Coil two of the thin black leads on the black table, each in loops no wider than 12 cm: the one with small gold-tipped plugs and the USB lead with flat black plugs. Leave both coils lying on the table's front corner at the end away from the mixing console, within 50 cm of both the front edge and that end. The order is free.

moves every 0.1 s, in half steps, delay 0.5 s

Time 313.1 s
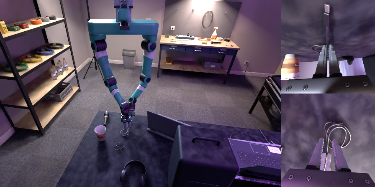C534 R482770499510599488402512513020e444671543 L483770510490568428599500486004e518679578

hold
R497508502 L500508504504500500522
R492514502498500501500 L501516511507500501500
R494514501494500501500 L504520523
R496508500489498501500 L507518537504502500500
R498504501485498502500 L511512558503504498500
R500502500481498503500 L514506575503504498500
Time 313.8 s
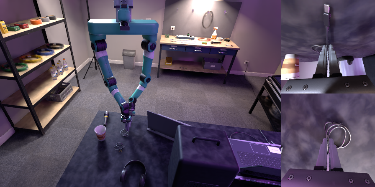C534 R482770499510599488402512513004e444672543 L483770510490568428599500486004e518679577

R500500500481500503500 L517504580503504498500
R500500500483498503500 L515502576503504501500
R500500500488500502500 L511502558
R500500500 L508502539
L505502522
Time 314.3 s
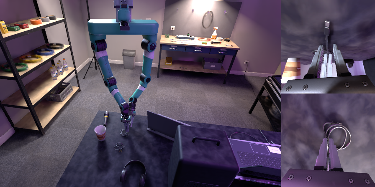C534 R481772500510598483401512512004e443672545 L484773516489571430599500485026e519679578

hold
hold
L501502502502500499474
L501502502
hold
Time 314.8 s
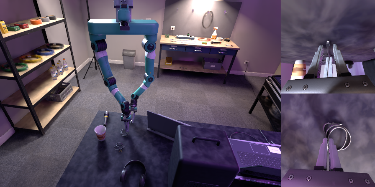C534 R481772499508596473401511510004e442674549 L487774530487572431598500482026e527679581

hold
R500500500502500499500 L500500500
R500498500510510497500 L502494499
R500496500518520492500 L506486499
R502494499526528490500 L510480497
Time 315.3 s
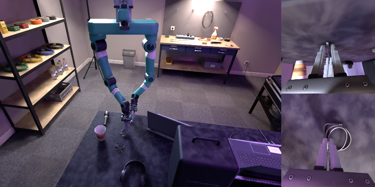C534 R481772500508596473401511510004e442674549 L487774531488572431598500482009e528679581

R500496500528536489500 L513478495498500501500
R500498500524564486500 L522478490
R500500500519596485500 L532478484496498500500
R500500500516618484500 L538482477496496500500
R500500500515628485500 L536486471496496500500
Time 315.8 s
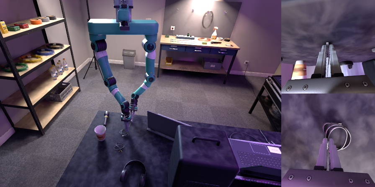C534 R481771500509597478402513518004e443673547 L488772531488572432598500482008e531679582

R500500500514632483500 L532490464496496500500
R500500500514634483500 L528492459496498500500
R500500500514634483500 L521494456496498500500
R500500500514634483500 L516496455496498500500
R500500500514634483500 L510498451496498500500
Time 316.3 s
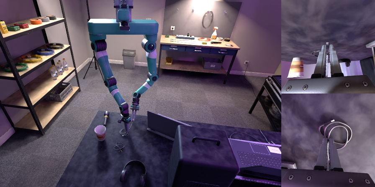C534 R481771499510599488424516563004e444671543 L493769529488571431599500483008e536678585

R500500500514634483500 L503500452496498500500
R500500500514634483500 L499500453
R500500500515634482500 L493500454497500502500
R500500500515632482500 L486500458497500502500
R500500500515634482500 L479500462496500500500
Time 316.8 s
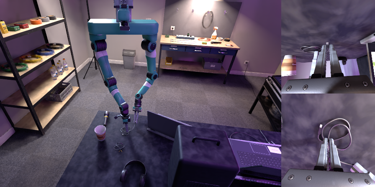C534 R481771499510599488509511599004e444671543 L498767520489569429599500485008e534677591

R500500500514634483500 L474500466496500500500
R500500500515634485500 L470500471
R500500500514634483500 L469500476
R500500500514634483500 L467500482498500501500
R500500500514634483500 L469500490497500502500
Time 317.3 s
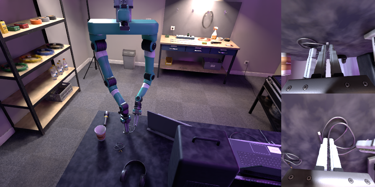C534 R481771499510599488587497549004e444671543 L498767511489567427599500486008e527679588

R501500502514634483500 L472500495496500500500
R501500502514634483500 L477500499496500500500
R500500500514634483500 L481500503
R500500500514634483500 L486500508497500502500
R500500500514634483500 L491500512497500502500
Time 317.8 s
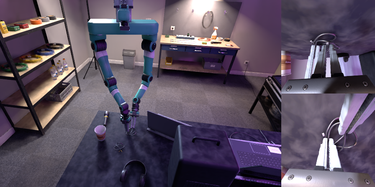C534 R481771499510599488584485448004e444671543 L491767504489565425599500486008e521679580

R500500500514634483500 L496500514
R500500500514626483500 L503502514496500500500
R500500500509590488500 L504502511
R500500500506550494500
L501500502
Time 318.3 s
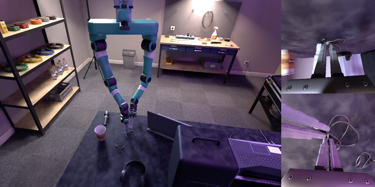C534 R481771500510599488513487402004e444671543 L487767504489563423599500486008e519679578

R500500500500506500500
hold
hold
hold
hold
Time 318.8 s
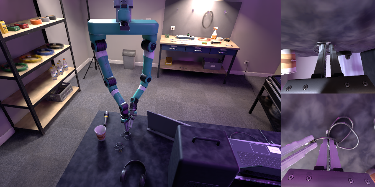C534 R481771500510599488439497421004e444671542 L487767507489561422599500486008e519679578

hold
R500500500496454505500
R500500500491410512500
R500500500488376516500
R500500500486370517500 L498502501
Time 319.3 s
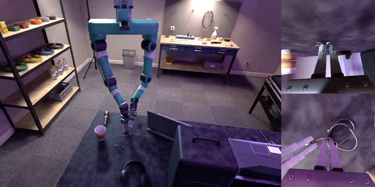C534 R481771500510599488438497421004e444671543 L487767507489561422599500486008e519679578

R491502500489390513500 L492506502
R482504501491416509510 L483512503
R474506503495438507509 L475516505
R472504504494450506512 L474516503
R471500505494468501500 L481512503
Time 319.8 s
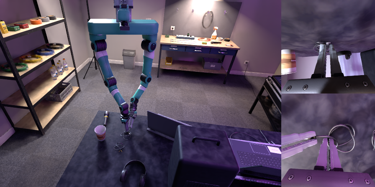C534 R481771500510599488483490402004e444671543 L487767507489561422599500486008e519679578

R467494507491482496500 L489506501502500499500
R460482506485494490500
R456470506480498484500
R458458507479500482500
R469450506479500482500
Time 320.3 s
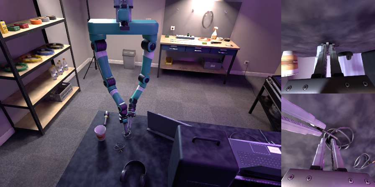C534 R477772500510599488537485408016e440673545 L483770507489561422599500486008e512678573

R483454503482502485500 L502502499504498500500
R494462501484502488500 L502504499508500498500
R497468499487502489500 L502504499512500498500
R500468500487500489500 L500504500512500498500
R500468500487500489500 L500504500512500500500
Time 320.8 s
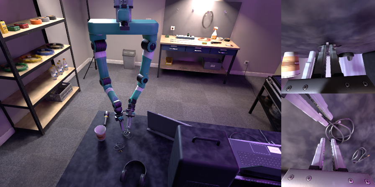C534 R469767501520595478540471413016e426679561 L482770508489562422599500486008e512678573

R500470500487500489500 L497504499509500500500
R500478500
hold
hold
hold
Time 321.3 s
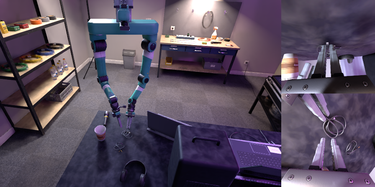C534 R467759502527591468537460416016e422679569 L483771507490566426599500486008e514679574

hold
hold
hold
L503500501
hold
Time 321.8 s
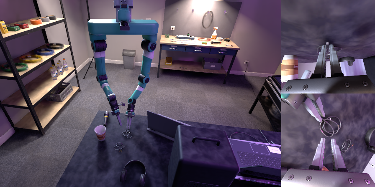C534 R467755502532588463534453419016e419679573 L482771507490569428599500486008e515679575

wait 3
R500500500486460517500
R500500500471420534500
R500500500459390546500
R500500500456380549504
R500500500456378552500
R500500500456378552500
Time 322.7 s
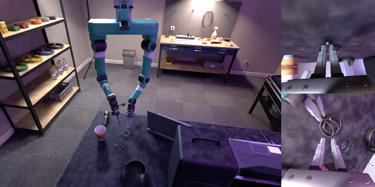C534 R467755502532588463535453419016e419679573 L483771507490569428599500486008e515679575

R500500500456376552500
R500500500456376552500
R500500500456376552500
R500500500454376553500
R500500500454376553500
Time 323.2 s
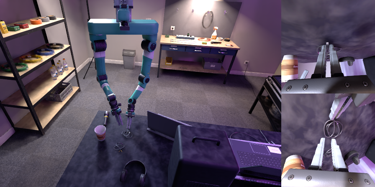C534 R467755502532587463587458475020e419679573 L483771507490569428599500486008e515679575

R500500500454376553500
R500500500456378552500
R500500500456378552500
R500500500456376552500
R500500500454376553500
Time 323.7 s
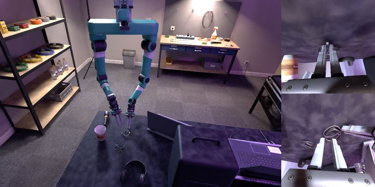C534 R467755502532587463572503570020e419679573 L483771507490569428599500486008e515679575

R500500500454376553500
R500500500454376553500
R500500500456376552500
R503502498459382550500
R523510487474416540500
